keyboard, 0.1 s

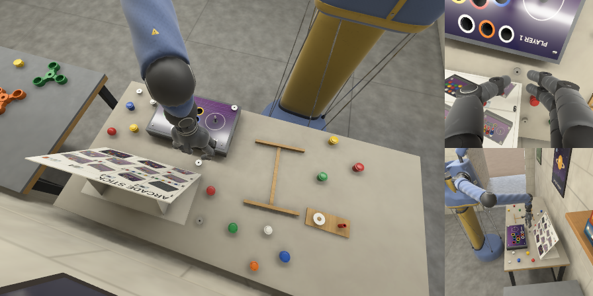R -97 654 269, 1 100 2, 99 -1 -14, 30, tips 0 -27 176, 15 25 178, -15 26 178. Base. Camera 765, -1 92 40, 100 1 0

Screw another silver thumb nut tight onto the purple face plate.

> a2 f9 s1 q2
